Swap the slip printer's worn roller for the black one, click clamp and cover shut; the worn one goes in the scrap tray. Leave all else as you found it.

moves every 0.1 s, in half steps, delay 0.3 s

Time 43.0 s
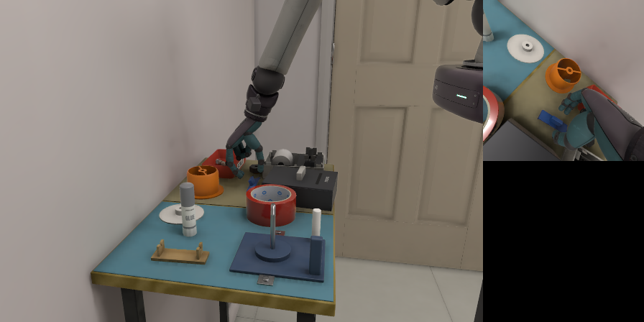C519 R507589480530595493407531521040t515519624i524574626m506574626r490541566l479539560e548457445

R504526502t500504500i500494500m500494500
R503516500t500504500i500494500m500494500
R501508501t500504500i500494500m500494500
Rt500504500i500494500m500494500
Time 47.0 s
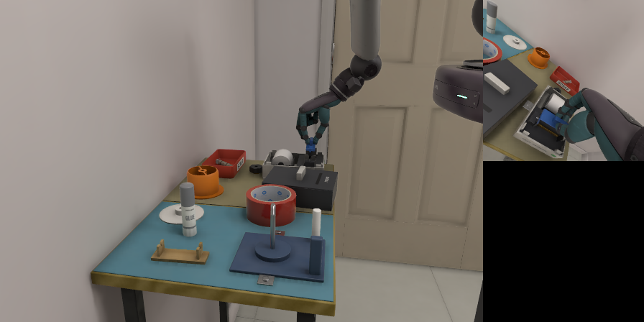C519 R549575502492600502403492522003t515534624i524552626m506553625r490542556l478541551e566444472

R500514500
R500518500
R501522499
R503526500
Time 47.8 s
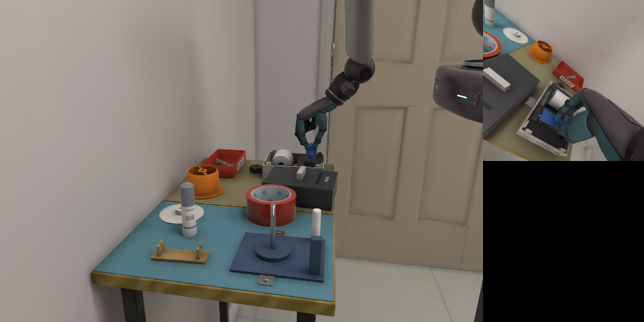C519 R548579502498600500403498523003t515534624i524552625m506553625r490542556l478541551e564446472

R504514499t502518494i497492497m500492496r500501500l500501500
R504498499t502512496i498494498m500494497r500501501l500500501
R504494499t502510497i498495498m500495498r500500502
Rt502511497r500500502l501499502
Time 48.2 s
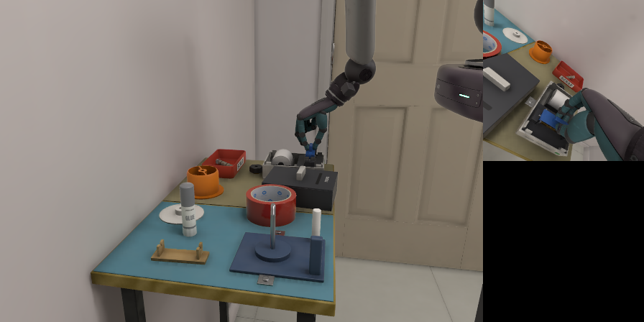C519 R548579502497600500403497523003t514534624i524552625m506553625r490542556l478541551e564447472

R504494499t502513497i499494498
Rt502514496m499494497
Rt502515495i498492497m499493496
Rt501516495m499491496
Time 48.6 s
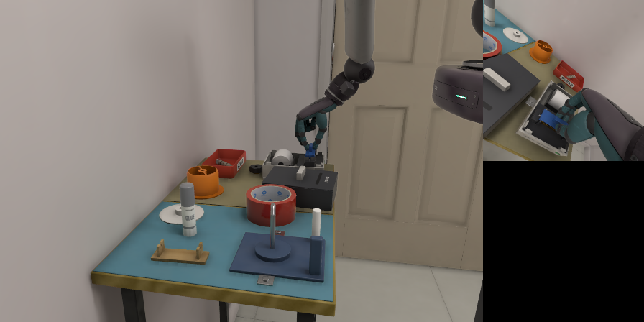C519 R548579502498600500403498523004t514534625i524553626m506553626r490542558l479541553e565446472

Rt501512496i498493497m500493496
R501494499t500504499i500498499m500498499
R501492499t500499500i501501500m500501500
R501490499t500497500i500503500m500503500
R501486499t500495500i500505500m500505500
R504474499t501484499i499519499m500518499r500498503l500499502
R503462494i500517500m500519500r500498504l501498503
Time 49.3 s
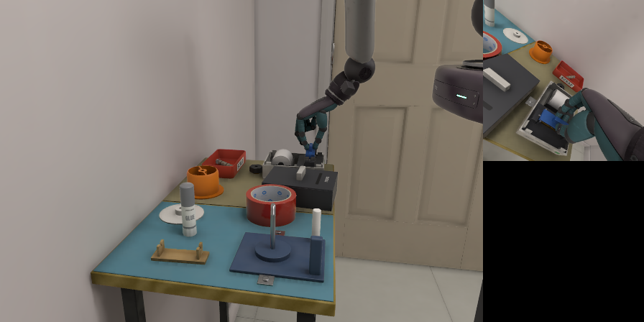C519 R549579502498600500403498523008t514532625i525555626m506555626r490542558l479541553e565445472

R494450470500502500500t501490500i499516500r500499503l501498503e521450454
R483446440500506500500t500497500m500507500r500500502l500499503
R471456402500510500500r500500502
R465472378500512497500t500501500l500500502
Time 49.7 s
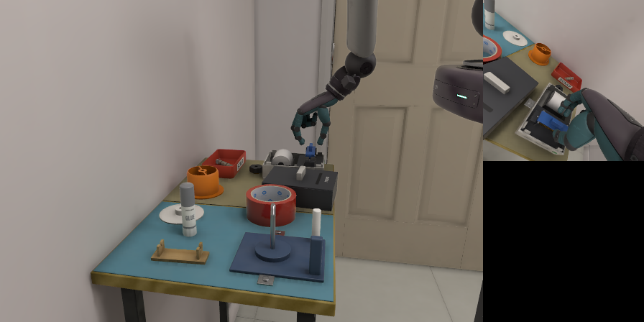C519 R549574501498600500403498523040t515518624i524572626m506574626r490540562l479539556e568440470

R461490362500514497500r500500502
R462502359500514497500r500500502l500500502
R467520368500514497500
R472538385499512499500r500500502e456534383
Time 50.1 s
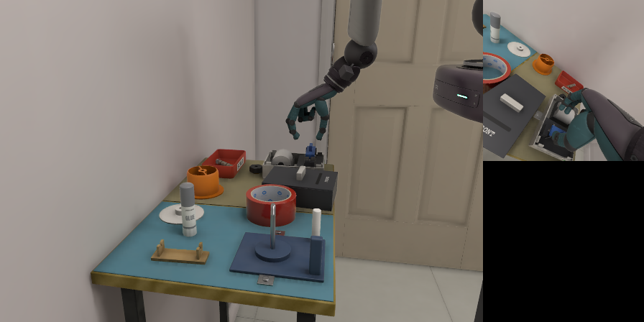C519 R543568485499600500404499529043t515518624i524576626m506576626r490540564l479539558e568433454

R481548420499510499500e449548411
R491548454500508500500e453552442
R497534481
hold
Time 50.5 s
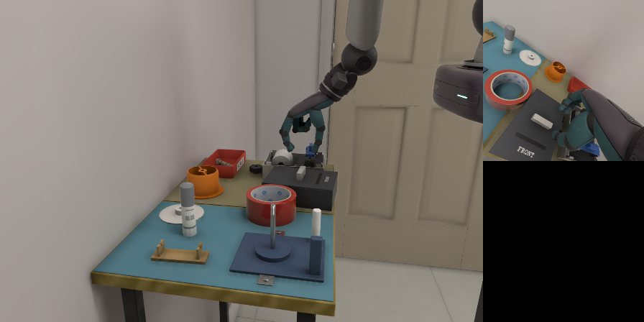C519 R538573466500600500407500535043t515518624i524576626m506576626r490540566l478539560e562437436

hold
hold
hold
hold
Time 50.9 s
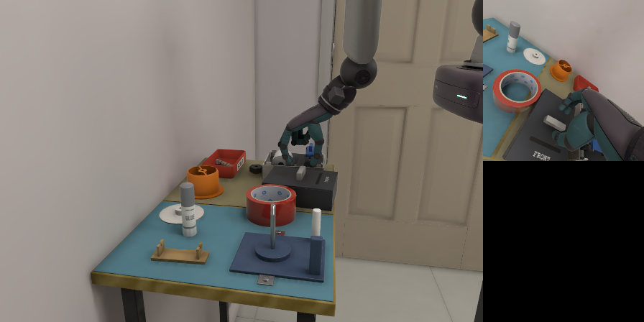C519 R537577464500600500407500538043t515518624i524576626m506576626r490540566l478539560e558441433

hold
R501500501
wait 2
R501514504500496500500t500505500i500494500m500494500
R501526504500492500500
R501536504500490500500t500505500i500494500m500494500
R503534503500490500500t500504500i500493500m500494500
R504528502t500504500i500494500m500494500
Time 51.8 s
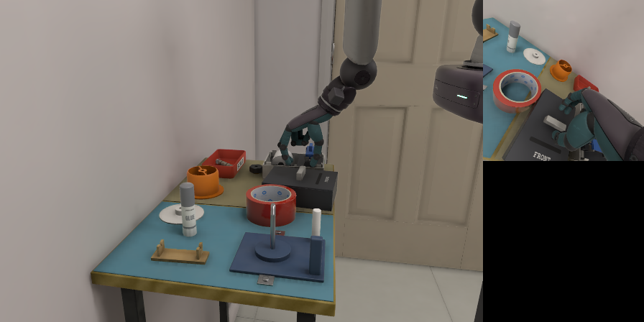C519 R537578464500600500407500537038t515520624i524573626m506573626r490540566l478539560e557443434

R503518503t500504500i500493500m500494500
R501510501t500504500i500493500m500494500
Rt500505500i500493500m500494500
Rt500505500i500493500m500494500
